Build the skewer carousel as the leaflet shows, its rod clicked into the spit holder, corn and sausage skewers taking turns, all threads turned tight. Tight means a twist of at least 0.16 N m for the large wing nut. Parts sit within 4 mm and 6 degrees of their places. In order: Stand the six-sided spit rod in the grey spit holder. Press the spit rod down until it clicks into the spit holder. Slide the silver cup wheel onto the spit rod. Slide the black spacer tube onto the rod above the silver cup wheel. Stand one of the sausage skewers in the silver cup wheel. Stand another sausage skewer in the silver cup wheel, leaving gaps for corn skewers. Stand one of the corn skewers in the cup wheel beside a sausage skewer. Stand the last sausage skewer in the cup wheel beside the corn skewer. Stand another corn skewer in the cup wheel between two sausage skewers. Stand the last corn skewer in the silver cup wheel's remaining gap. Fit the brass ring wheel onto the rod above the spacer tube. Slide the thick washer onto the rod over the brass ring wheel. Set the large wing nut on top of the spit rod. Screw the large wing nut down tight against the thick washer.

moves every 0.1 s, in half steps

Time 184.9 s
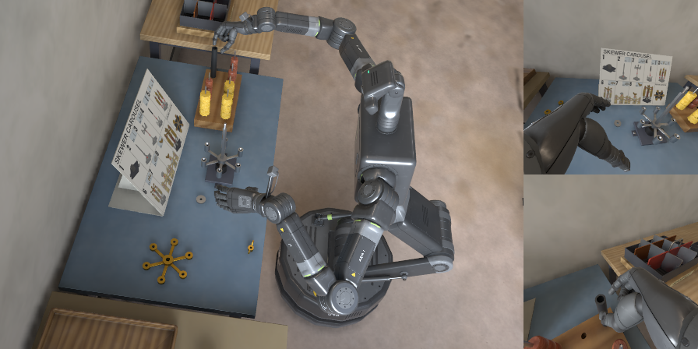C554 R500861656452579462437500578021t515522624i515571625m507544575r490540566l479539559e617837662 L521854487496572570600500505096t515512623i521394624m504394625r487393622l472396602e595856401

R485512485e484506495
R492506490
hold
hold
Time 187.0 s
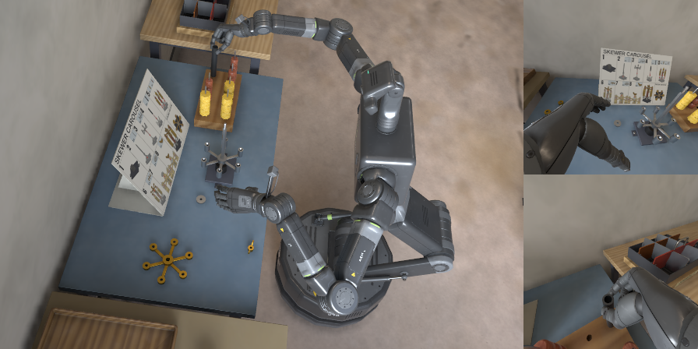C554 R498861653452579462438500579008t515530624i516562625m507544568r490540560l479540554e614838661 L521855487496572570600500505096t515512623i521394624m504394625r487393622l472396602e595856401

R505470478500496500500
R506458466500494500500m500500497r500501497l500500498
R508442452500492500500
R507432442500490500500t504517495m500500497l500501499
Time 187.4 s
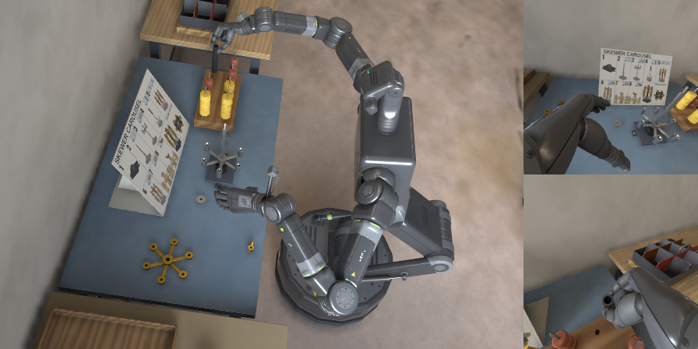C554 R499854648453579460436501576008t513530624i516562625m507544565r490541557l479540552e613836661 L521855487496572569600500505096t515512623i521394624m504394625r487393622l472396602e595856401

R509418432500488500500
R510412423500488500500m500501498r499501499l500501499
R510408421500488500500e473468487
R510408419500488500500e467464483
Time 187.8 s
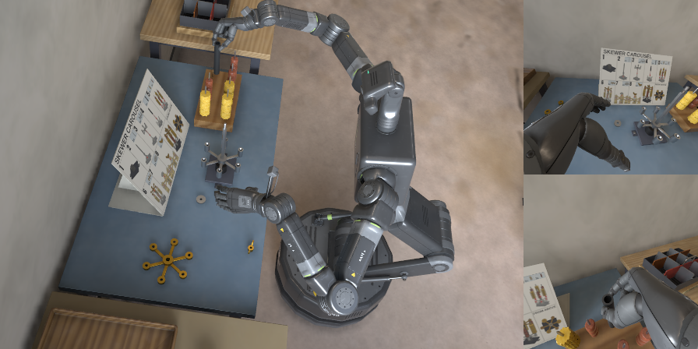C554 R500838634456579457430500571008t515530624i516562625m507545563r490542556l478541551e609831659 L521855487496572570600500505096t515512623i521394624m504394625r487393622l472396602e595856401

R510408419500486500500r500502499l500501500e467462481
R510410419500486500500
R510408421500486500500
R510408421500486500500
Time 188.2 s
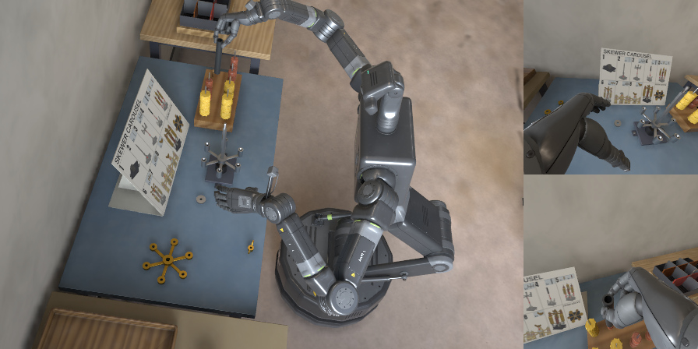C554 R502819616461579452423500564008t515530624i516562625m507545563r490543556l478542551e601824655 L521855487496572570600500505096t515512623i521394624m504394625r487393622l472396602e595856401

R510412419500486500500
R510418415500486500500
R512432411500488500500
R514444405500488502500e464462464
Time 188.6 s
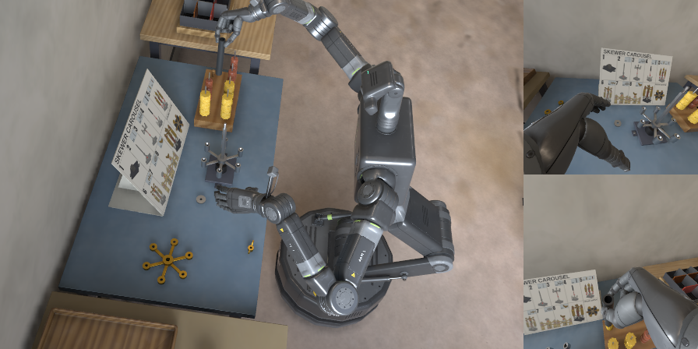C554 R504805599466579449418500557008t515530624i516562625m507545563r490543556l478542551e593816647 L521855487496572570600500505096t515512623i521394624m504394625r487393622l472396602e595856401

R513462399498488502500e470468463
R515474395498486500500e468472461
R515492391500486500500e464482460
R515498385500486500500e464486458
